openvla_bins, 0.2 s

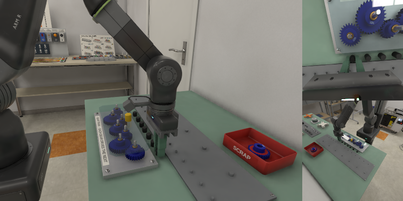R 23 141 525, -3 93 35, -33 -34 88, 17. Base. Camera 323, 3 -93 -35

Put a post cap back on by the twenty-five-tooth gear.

128 115 122 128 128 128 1 128 128 128
